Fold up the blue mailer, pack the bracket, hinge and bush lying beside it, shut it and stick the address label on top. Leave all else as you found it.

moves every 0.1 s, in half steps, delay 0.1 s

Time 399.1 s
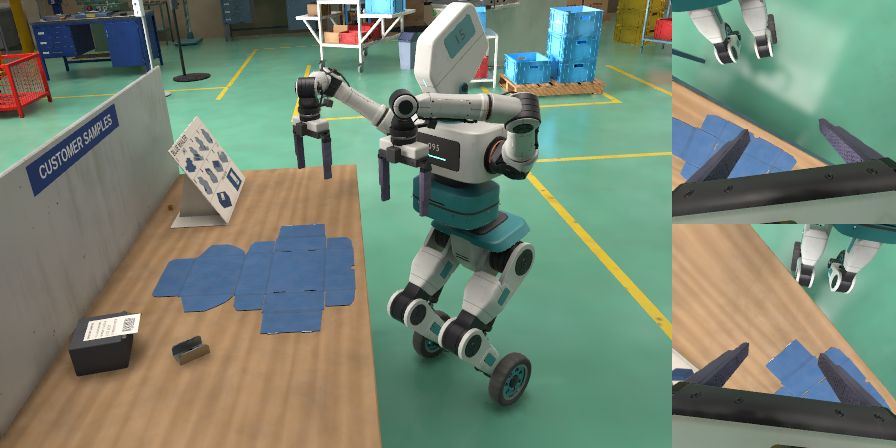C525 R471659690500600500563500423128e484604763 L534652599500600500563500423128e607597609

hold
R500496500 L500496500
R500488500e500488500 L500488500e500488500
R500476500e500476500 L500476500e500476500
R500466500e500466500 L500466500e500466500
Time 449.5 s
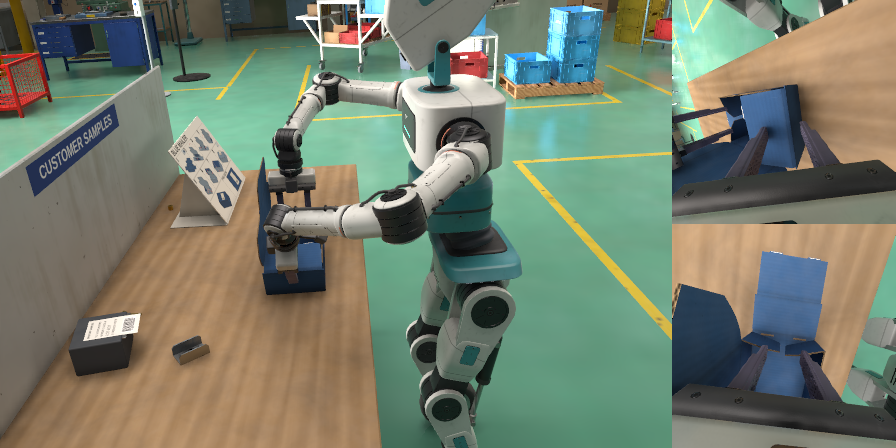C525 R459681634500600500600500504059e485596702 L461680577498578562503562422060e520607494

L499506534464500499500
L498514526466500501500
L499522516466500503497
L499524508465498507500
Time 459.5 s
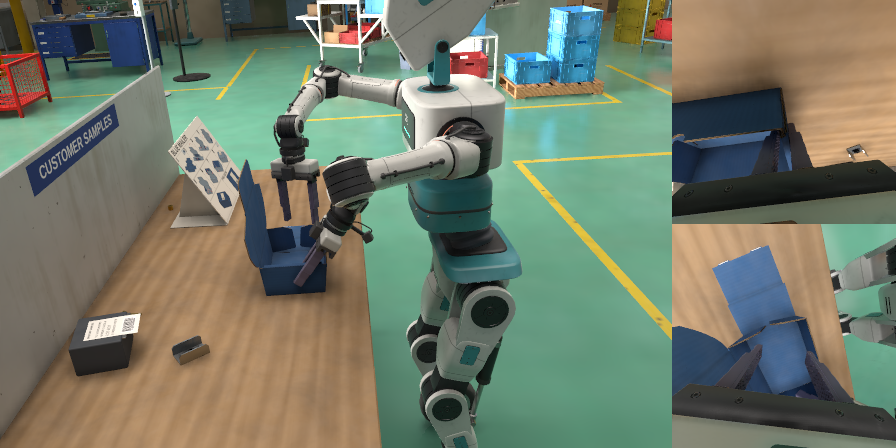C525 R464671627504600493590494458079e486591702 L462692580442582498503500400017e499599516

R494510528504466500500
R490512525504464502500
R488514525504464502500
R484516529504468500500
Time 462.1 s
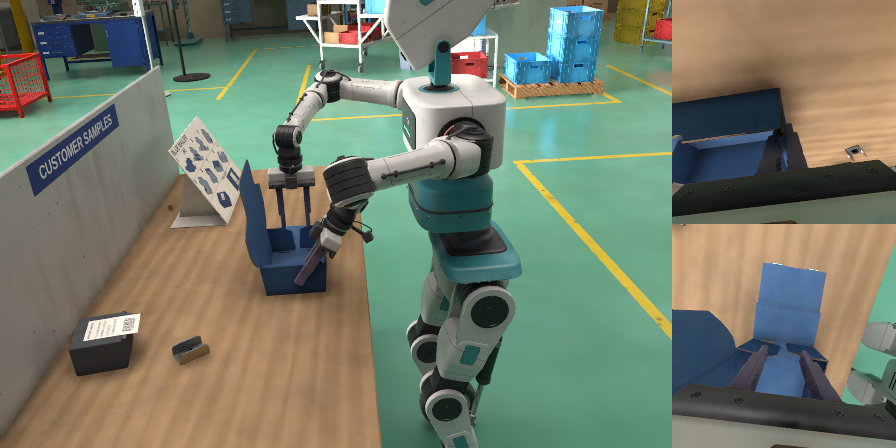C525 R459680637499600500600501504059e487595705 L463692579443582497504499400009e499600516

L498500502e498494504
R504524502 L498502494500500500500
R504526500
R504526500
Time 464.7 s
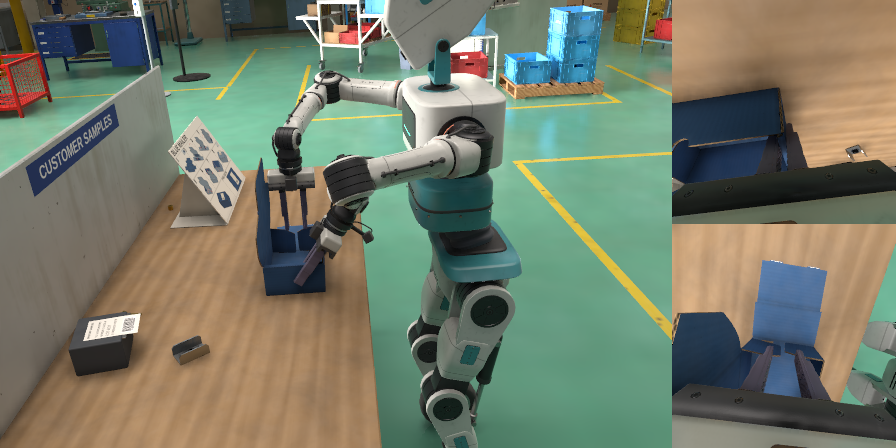C525 R459681637500600500600500503040e486595704 L462691579442582498504500400009e499599516

R513458489496530500500
R516468481496534498500
R516480473496536498500
R519490469496536498500
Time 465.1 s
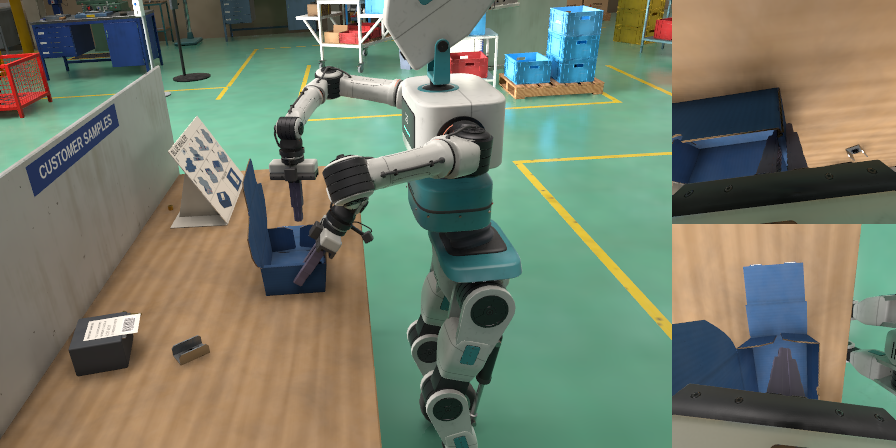C525 R462673634501600497598498479000e487592706 L462691579442582498504500400009e499599516

R517494467496536498500
R513494467494536498500e495492482
R511496467494536498500
R507496464496536498500
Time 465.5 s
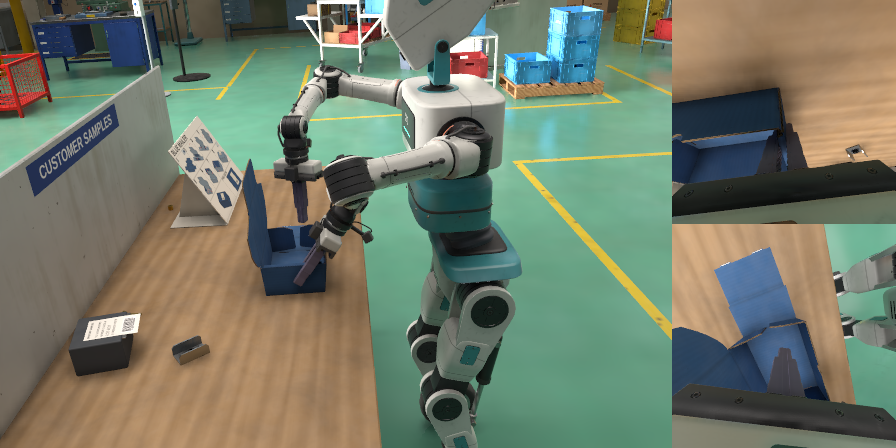C525 R465672627501600493588496453000e486591703 L462691579442582498504500400009e499599516

R501496462496536498500
R495498463494536498500
R493498465494536498500
R491498465496536498500
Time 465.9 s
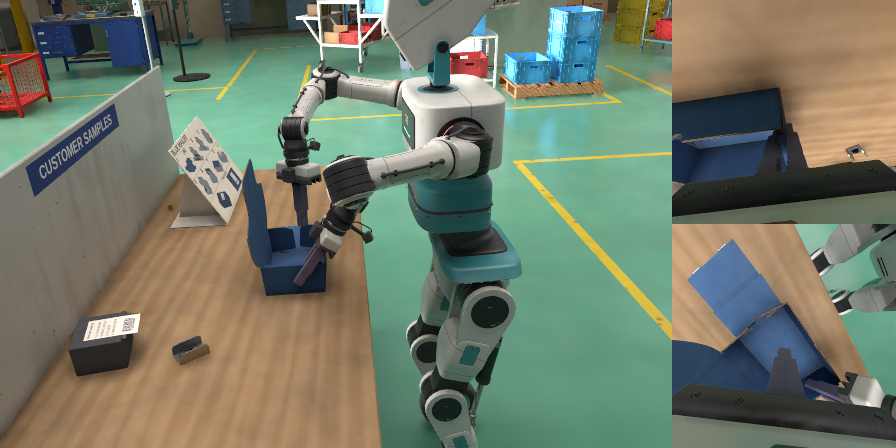C525 R465671620501600490574493433000e485591698 L462691579442582498504500400009e499599516

R491498463496536498500
R491500465494536498500e496492476
R491498465494536500500e496494476
R491498465496536500500e496498476
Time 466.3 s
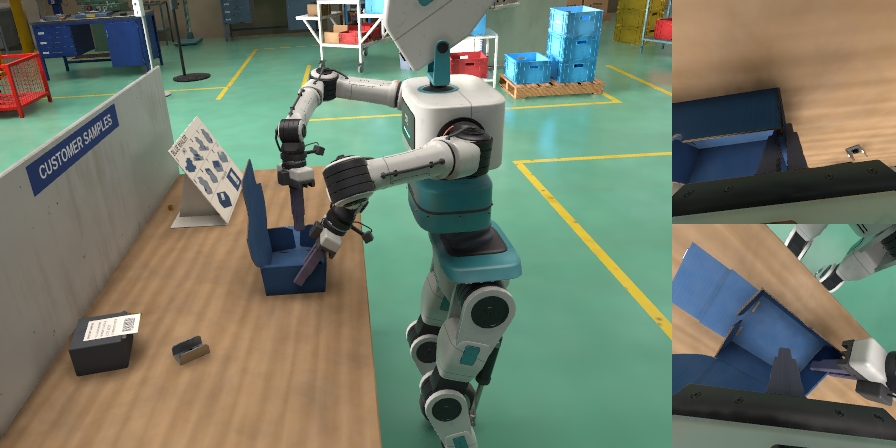C525 R463670611499599486550489414000e483590692 L462691579442582498504500400009e499599516

R491498465496536498500e496498474
R491498465494536498500
R491498465494536500500
R489500463496534500500
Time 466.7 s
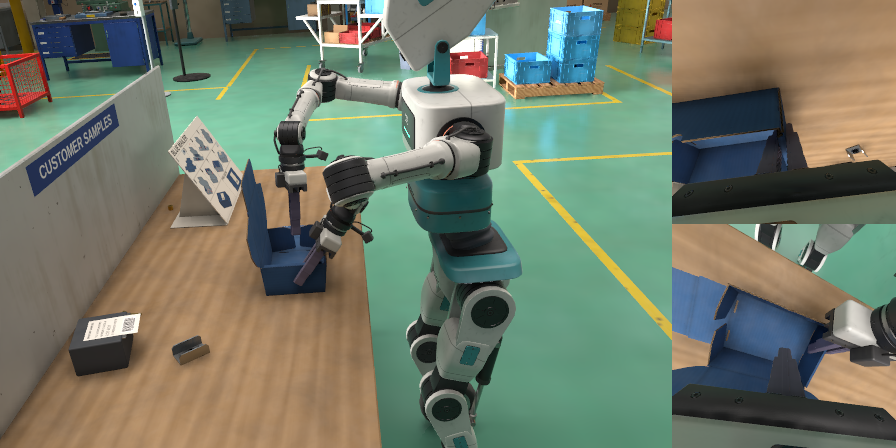C525 R461670603496599484524485404000e483590687 L462691579442582498504500400009e499599516

R484500449496528498500
R481502434496520498500
R478508420498510500500e501510420
R477518416
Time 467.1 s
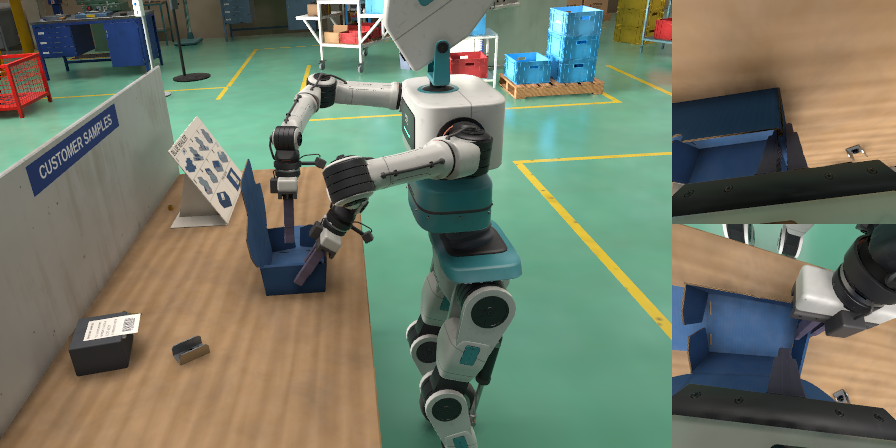C525 R458670591495598482505483402000e482591676 L462691579442582498504500400009e499599516

R483534438
R492544469
R499540492
R502532502
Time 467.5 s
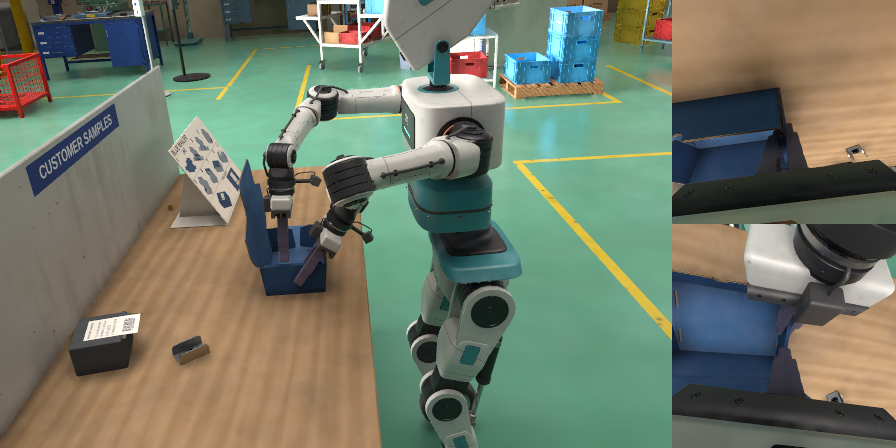C525 R455678580494598483505483402000e483597662 L462691579442582498504500400009e499599516

R503532506
R507542509 L500502498
R507548511 L500502496
R509550511 L500502494500500498510
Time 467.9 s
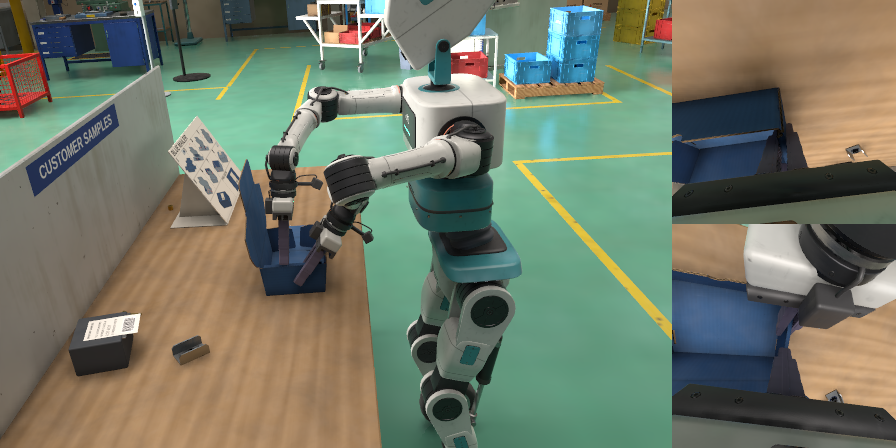C525 R455678580493598480505480402000e482598663 L462691579442582498504500400009e499599516

L500502494500500498505
hold
hold
hold
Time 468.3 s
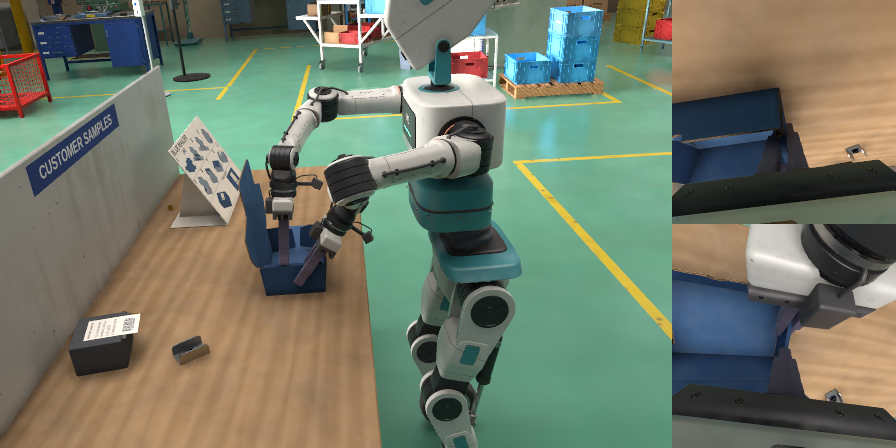C525 R455678580493597479505479402000e482598664 L463692579443582497504500400018e500599515

hold
R509550511
hold
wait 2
R503534506509500485500 L496500500500500500510
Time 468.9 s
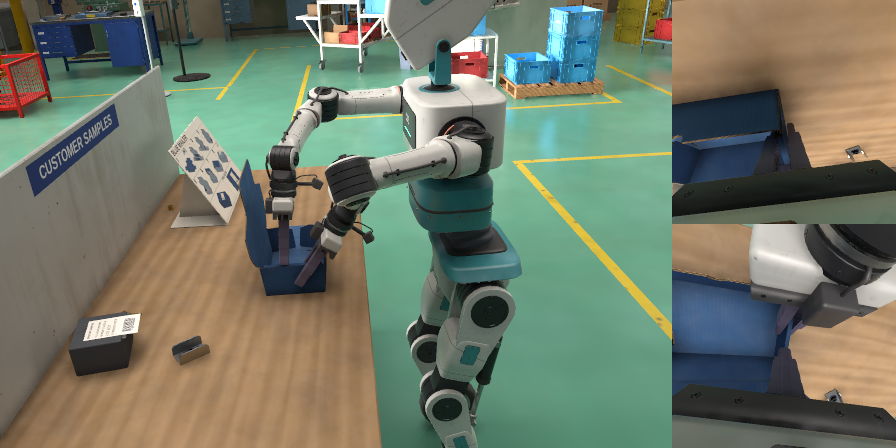C525 R455678580493597479505479402000e482598664 L463692579443582498503500400014e500599515

R500520502510500473500
R500516500506498480500 L496500502
L500496500
L518472501
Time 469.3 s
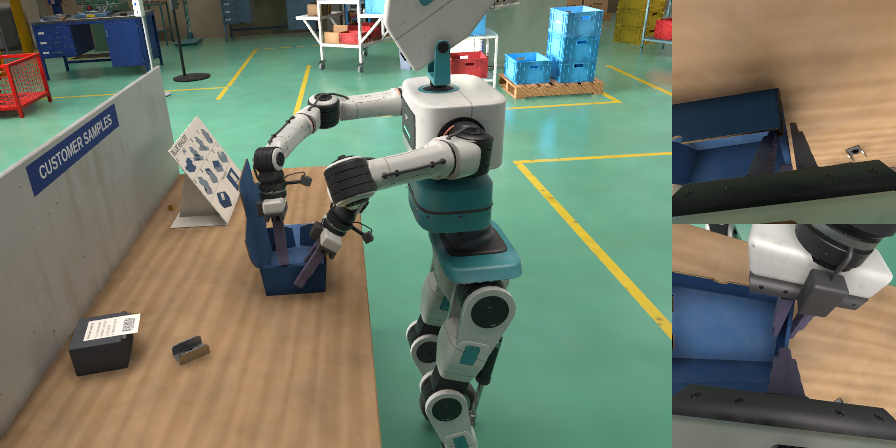C525 R455678580506598481503481402000e483602659 L463691579443582498503500400024e500599515

L534448501500500498500e509464493
Re503500492 L534440501500500496500e508454495
L526444502499500492500
R500516502502500498500 L516456501
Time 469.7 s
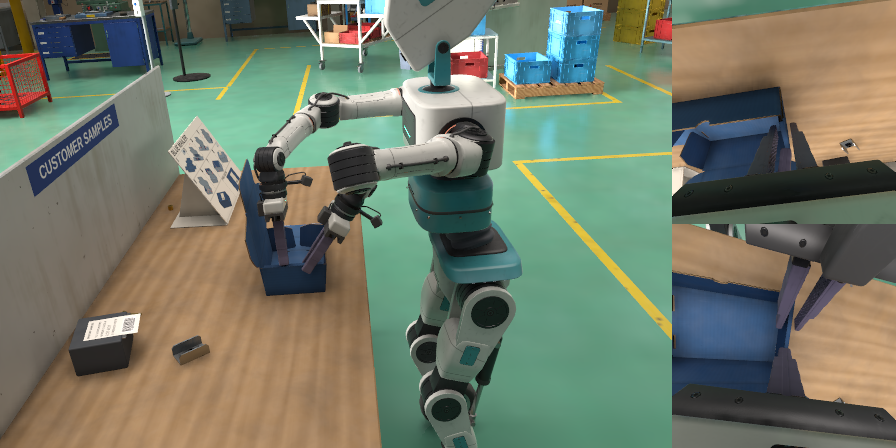C525 R455678580505598482503482402000e483601659 L469680580444583498503500400024e502592514

L508468501500500494500
L502484500
hold
hold
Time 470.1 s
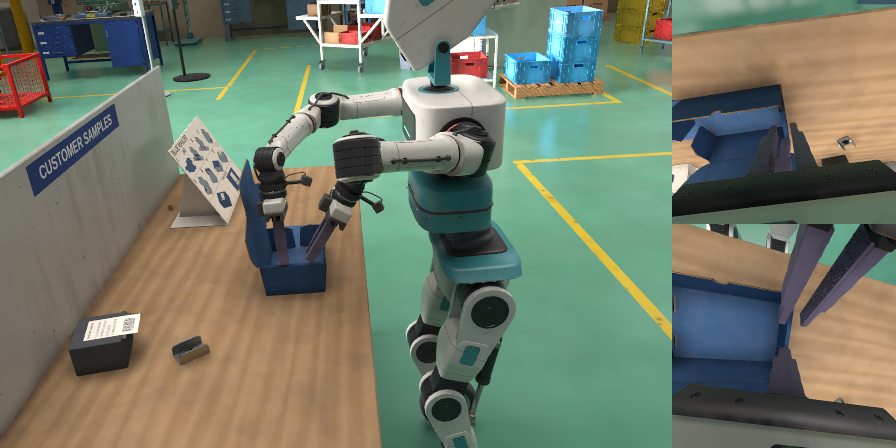C525 R455678580505598482503482402000e483601659 L471674580447585498503500400024e504587512

L498502498500500500476
hold
hold
hold
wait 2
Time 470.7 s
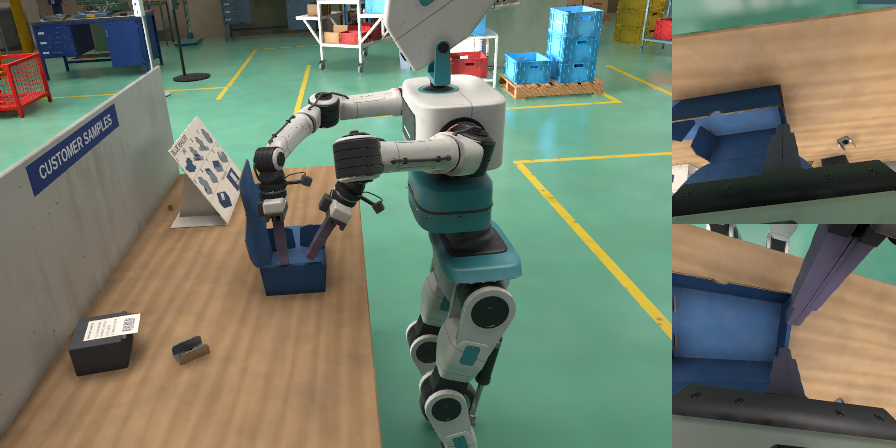C525 R455678580505598482503482402000e483601659 L471674580447585498503500400000e504587512

L498502500
L498510502
L498520504
L500526502
R500510504 L502524500
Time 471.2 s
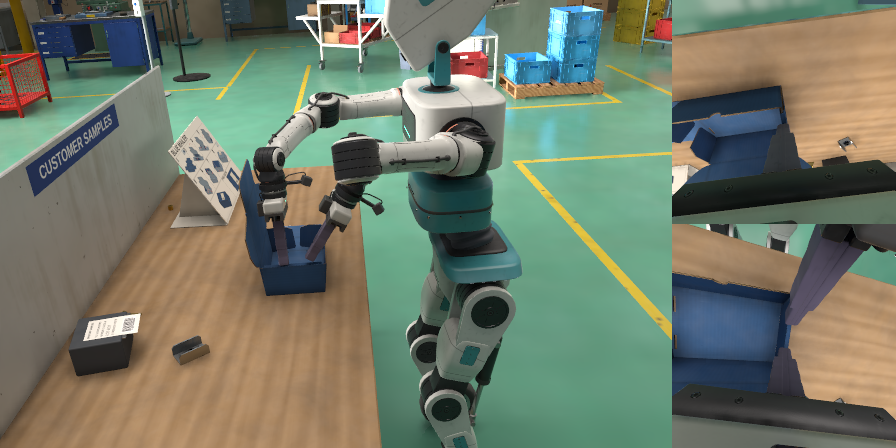C525 R455678580505598482503482402000e483601659 L471676580447585498503500400000e503588513

R501476518 L502520498
R501444538
R501446566e490460569
R505474589e493470592
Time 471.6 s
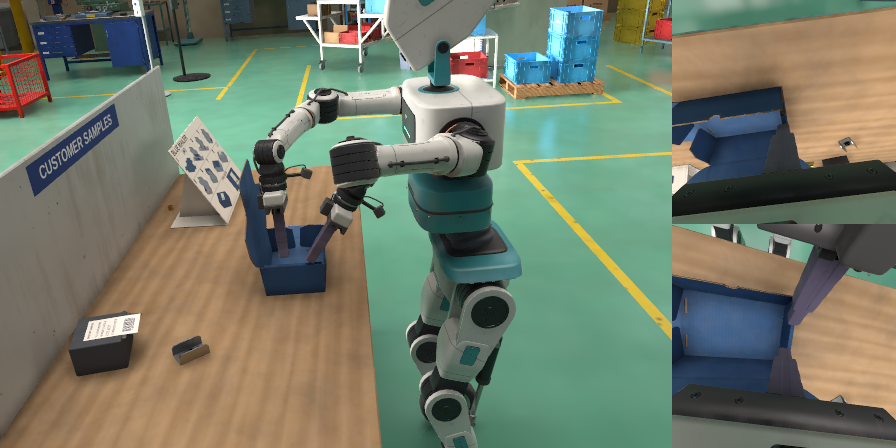C525 R455672584505598483503482402000e482598663 L471677580446584498503500400000e502590513

R507494591500494498500e498480592
R508500579502488500500e504492579
R507502557502476500500e502500546
R505502537502466502540
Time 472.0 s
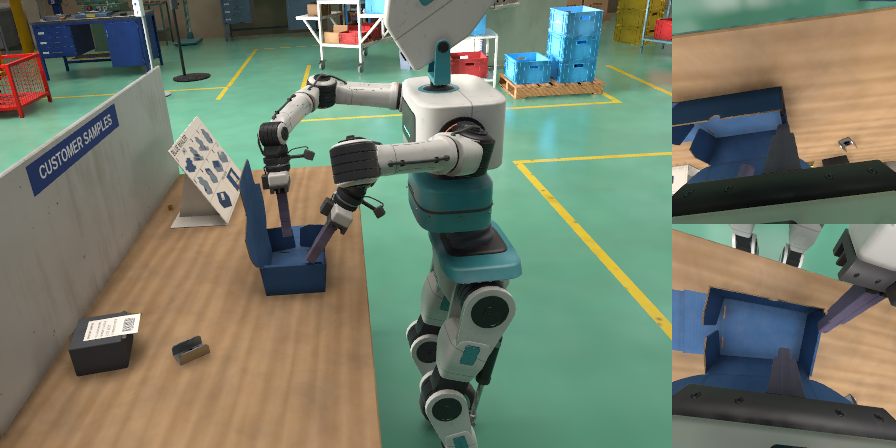C525 R457669602505598483507482402000e482593683 L471677580446584498503500400000e502589513

R504502528504464502540
R506504527504464502540
R506504527502464502540 L502522498499498490500
R506504527502464502540 L502522498499498482500e500492498
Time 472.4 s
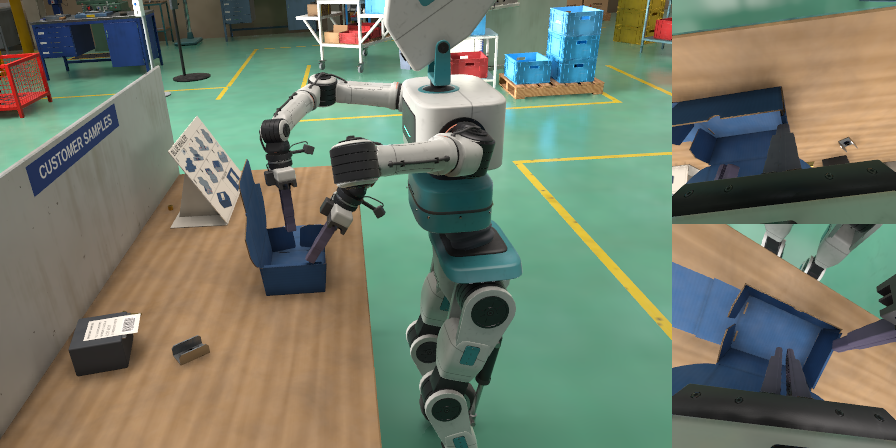C525 R458669610507599486533484407018e482593688 L471677580446584498503500400000e502590513

R504504526502464504538 L502522498502500478500e504490496
R506504527502464504500 L502522498502500480500
R506502527502464502500 L502522498502500480500
R506502527502464502500 L502522498500500480500
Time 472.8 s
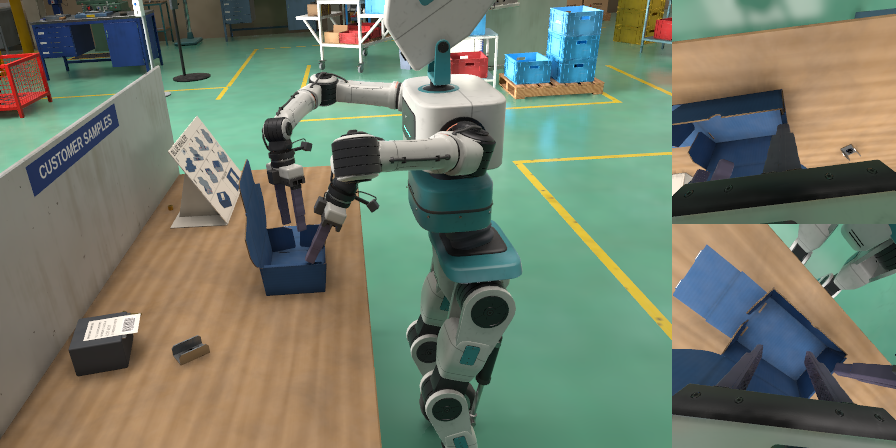C525 R460670616508599489558487420077e483594692 L471677580456590498504500400000e503586513

R506504527502462504500 L502522498500500480500
R506504527502462504500 L502522498501500482500
R504504526504464502500e505494514 L502522498501500482500
R502504528504464502500e505492514 L502522498501500482500
